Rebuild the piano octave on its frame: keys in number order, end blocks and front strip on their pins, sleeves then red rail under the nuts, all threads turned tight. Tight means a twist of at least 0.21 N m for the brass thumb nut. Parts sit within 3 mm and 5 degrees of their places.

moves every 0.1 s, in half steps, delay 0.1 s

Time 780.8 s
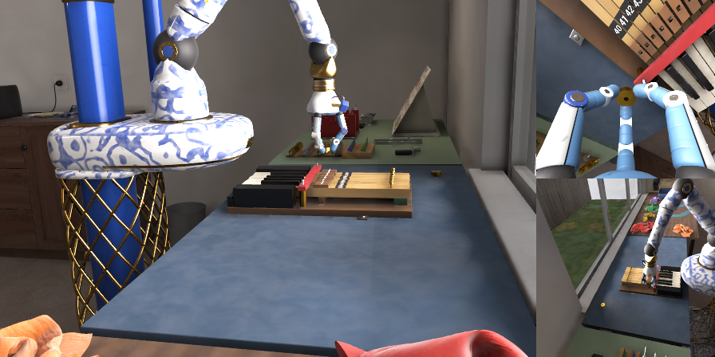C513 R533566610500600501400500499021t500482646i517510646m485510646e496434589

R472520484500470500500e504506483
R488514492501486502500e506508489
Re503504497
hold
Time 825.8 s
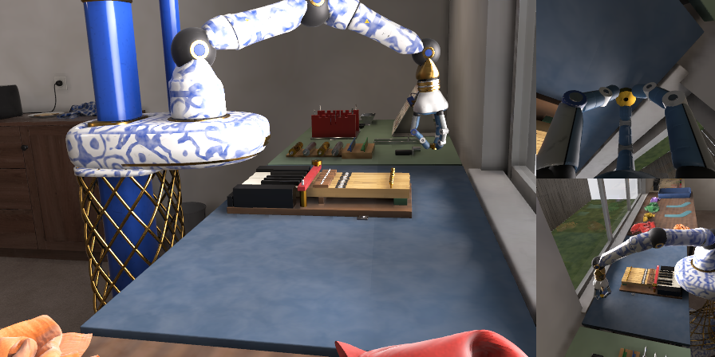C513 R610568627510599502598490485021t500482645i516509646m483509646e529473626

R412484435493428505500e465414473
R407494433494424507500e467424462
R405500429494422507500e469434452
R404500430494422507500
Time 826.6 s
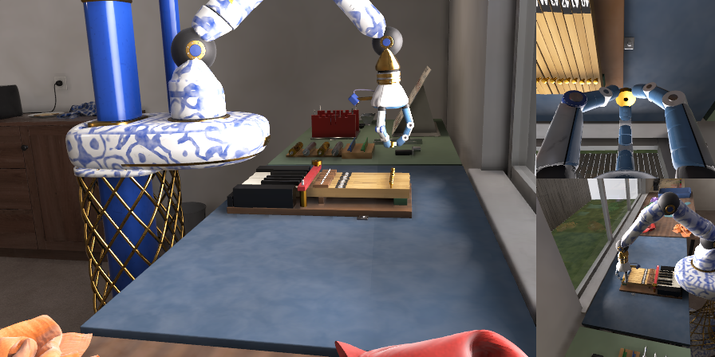C513 R574563600503600502562496579021t500482645i516509646m483509646e515442609

R404500431499422507500
R406500431500422506500
R406500431500422506500
R406500431500424506500
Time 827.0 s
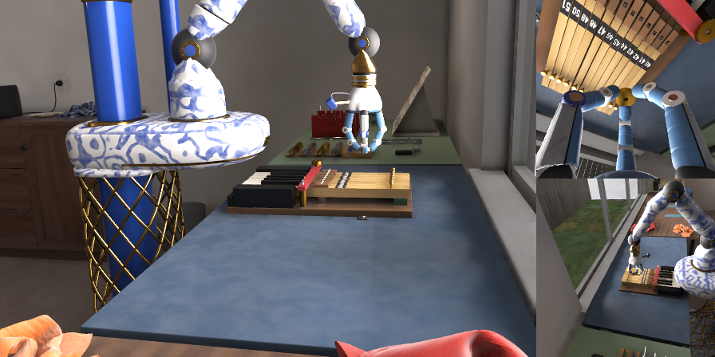C513 R554563585499600502510498600021t500482645i516509646m483509646e508434595

R407500433502424506500e463480448
R407500433503422507500e461484449
R409500432505422507500e459486448
R410502434505424507500e456490447
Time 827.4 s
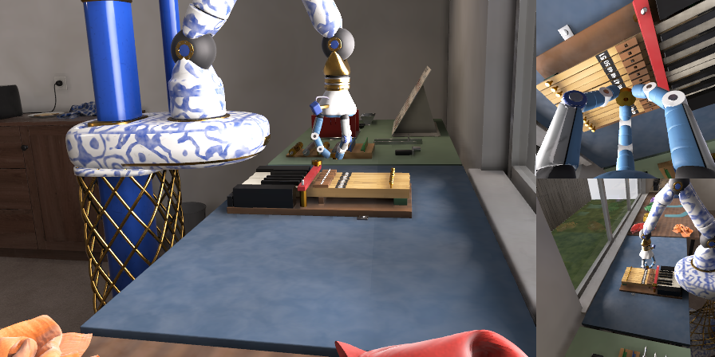C513 R535563570495600501455496589021t500482645i516509646m483509646e499430583

R420508442504434505500e462496444
R434516451504446505500e471504445
R456526466502464504500e486512452
R475530482501478502500e501518461
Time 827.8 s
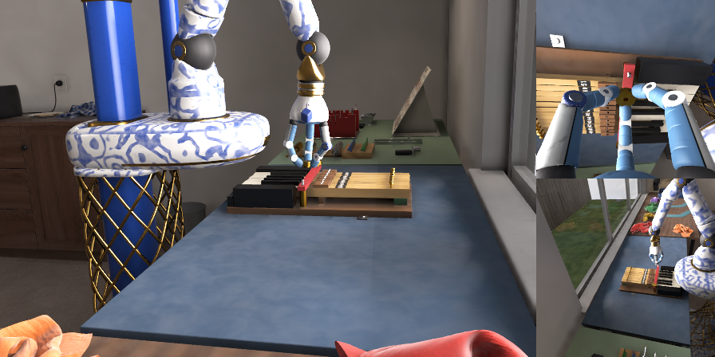C513 R518565558491600502419492558021t500482645i516509646m483509646e491429571

R491520493i486494493
hold
R500500500
hold
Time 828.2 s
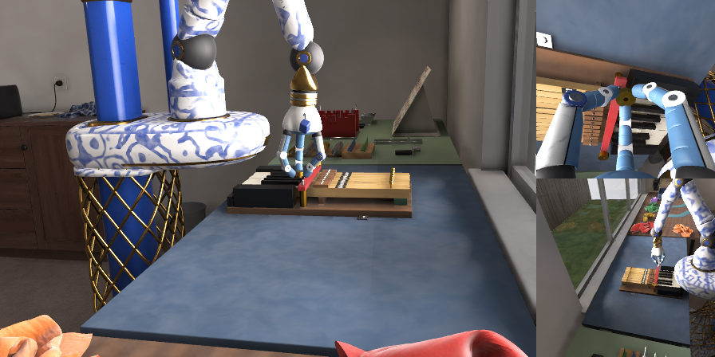C513 R514569555490600501414491550021t500482645i516509646m483509646e491431565

R502500499500500500500
R506504500
R512508502502500499500
R510510502e501512482
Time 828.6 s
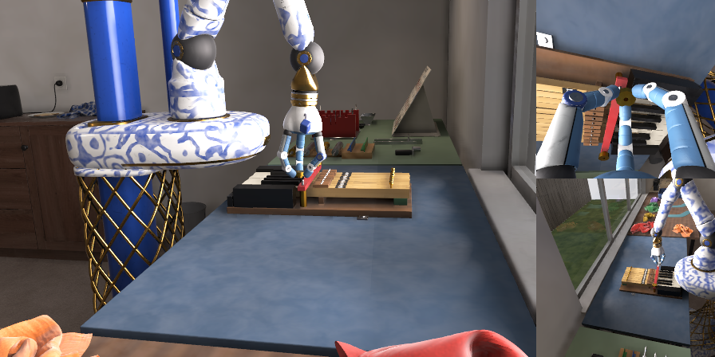C513 R515569555490600501414491550021t500482645i516509646m483509646e492432565

R504510500
R502508499
R500508500
R500510500e501508487
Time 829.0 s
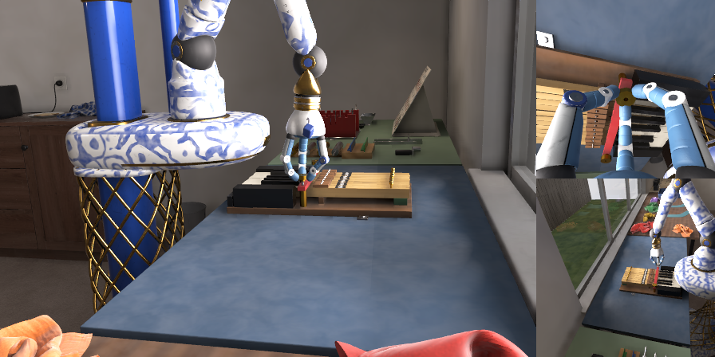C513 R516571555490600502414491550021t500482645i516509646m483509646e492434563

R500510500
hold
hold
Rt500508496i489495495m512494494
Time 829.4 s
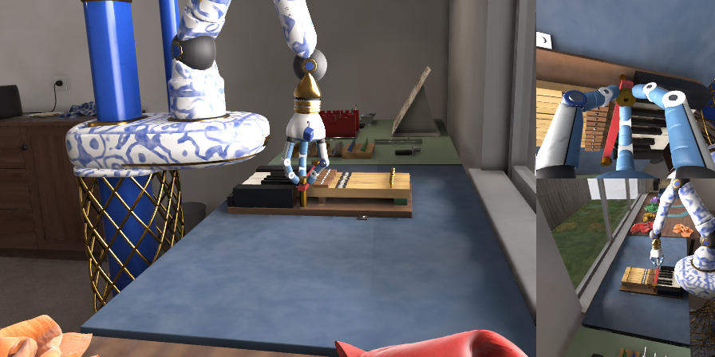C513 R516573555491600502414491550021t500482645i516509646m483509646e493435561

Rt500503499i496498499m504498499
Rt500499500i501500500m499500500
Rt500498500i501501500m499500500
Rt500498500i501501500m498501500
R498502501t500498500i501501500
hold
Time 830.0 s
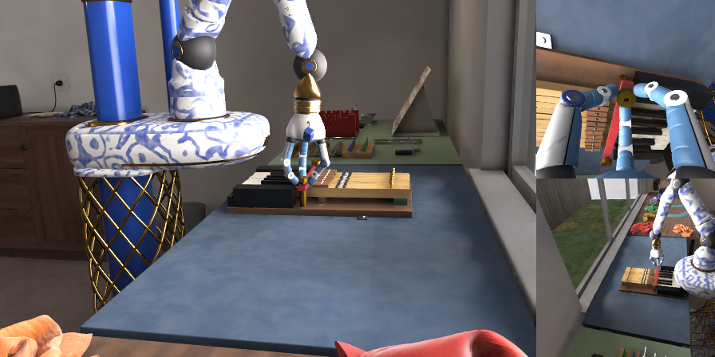C513 R516573555491600502414491550026t500480645i518510646m481511646e493435561

hold
hold
R500500500500500494500
R498500501500500489500
R496500502499500487500t500499500i501501500m499501500e483492496
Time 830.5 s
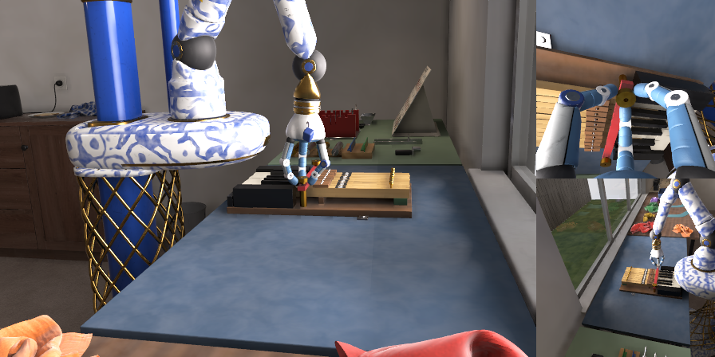C513 R516573555492600502414492550027t500479646i519511646m481511646e493435561

R499498503497500488500t500498500
R499498503499500492500
Rt500498501i501501500
hold
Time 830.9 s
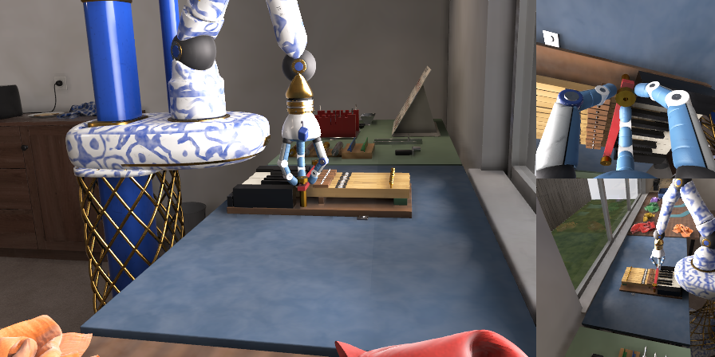C513 R516573556500600501413500550030t500477646i520512646m480512646e490433561

Rt500501501i498499500m501499500
R500500500t500504500i497498500m503498500
Rt500505500
Rt500505500i496498500m503498500
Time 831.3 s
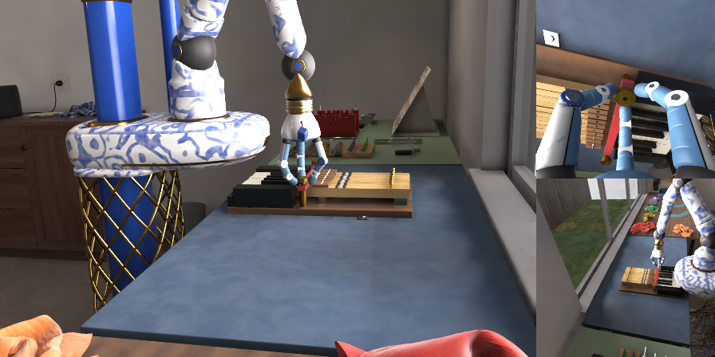C513 R516573556500600501413500550027t500478647i519511646m481511646e490433561

Rt500499500i501500500m504498500
Rt500499500i501500500
Rt500502499i499499499m500501500
Rt500507497i493496497m505497497
Rt500510496i489494495m508495495
Rt500508497i491494496m508495496
Rt500509497i490494496m509495496
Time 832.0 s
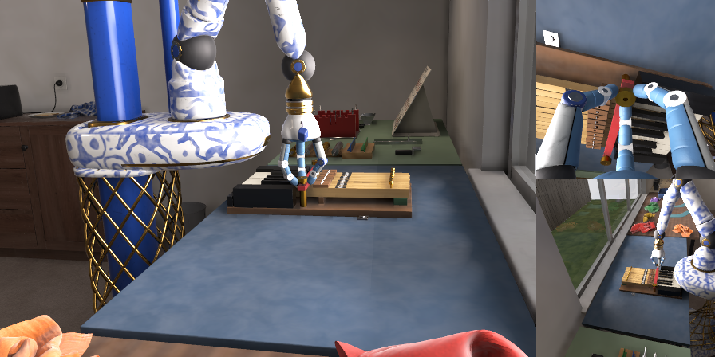C513 R516573555500600501413500550022t500481646i517510646m484509646e490433561

Rt500510496i489493495m510494495
hold
Ri488493495m511494495
Rt500510496i488493494
R500500500500508500500t500511496m511493494
R501500502500546500500i487492494m512493494
R501498502500588500500
R501498502500610500500t500511495i486492493
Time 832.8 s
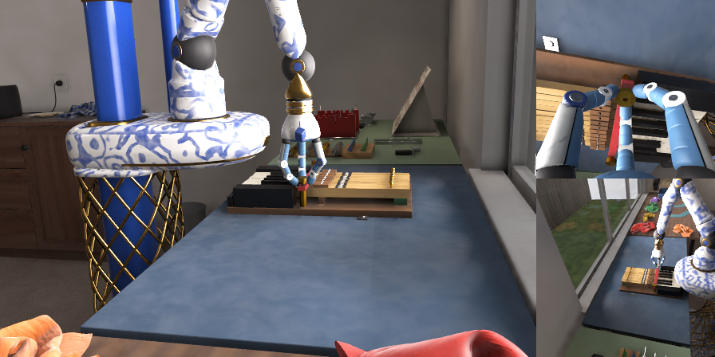C513 R516573556500600501421500561021t500481647i517510646m485509646e491433562

R501500502500616500500t500513494i484492492m513491493
R500498500500614500500t500514493i483492491m513490492
R500498500501614502500
R498500501501614502500
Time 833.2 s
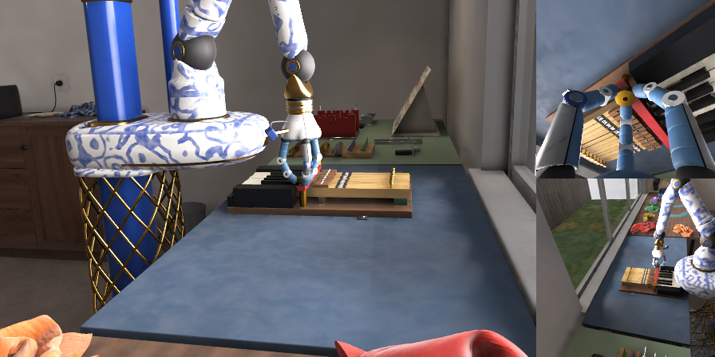C513 R516573556501600501490500600021t500481647i517510646m485509646e494433566

R499498503500614500500
R499498503500614500500
R498498501500614500500
R498498501500614500500
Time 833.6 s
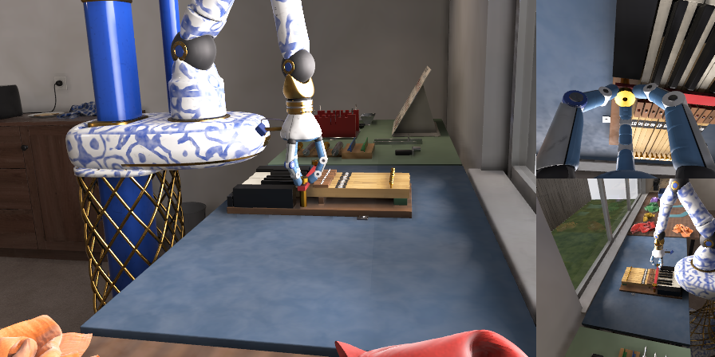C513 R516573556501600500567499574021t500481646i516510646m485509646e497433570

R498498501500614500500
R498498501501614502500
R501498502500614500500
R501498502500614500500e521504530
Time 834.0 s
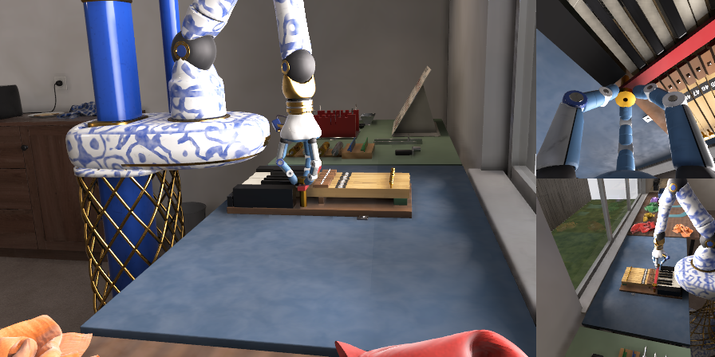C513 R516573556500600500600500500021t500481646i516511646m484509646e500433575

R498498501502614499500
R498498501500614500500
R499498503500614500500
R499498503500614500500
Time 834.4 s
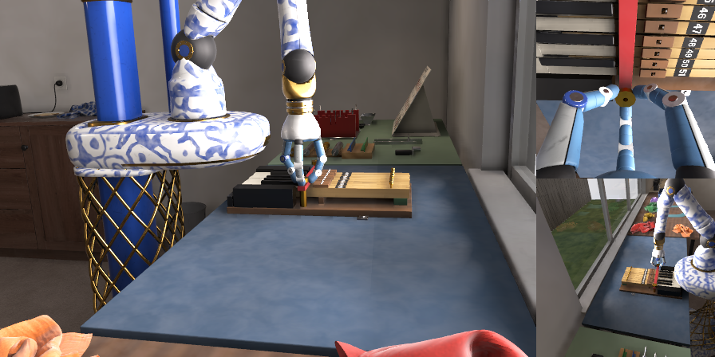C513 R516573556500600501567500426021t500481646i516511646m484509646e504434580

R499498503500614500500e523510540
R499498503500614500500
R501498502500614500500
R500498500500614500500
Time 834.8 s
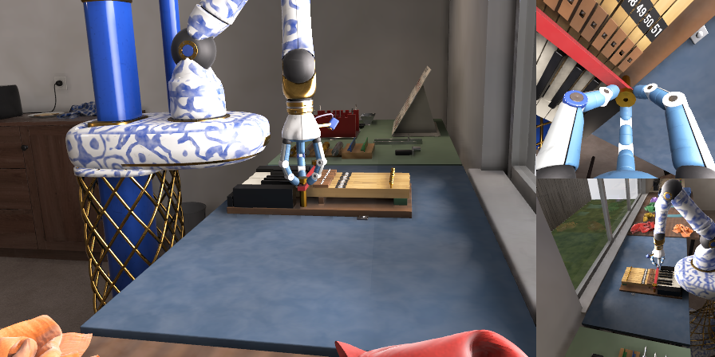C513 R516574556500600501490501401021t500482646i516511646m484510646e509436588

R498496501500614500500
R499498503500614500500
R501498502500614500500
R500496500500616500500t499512495i484489491e520518537
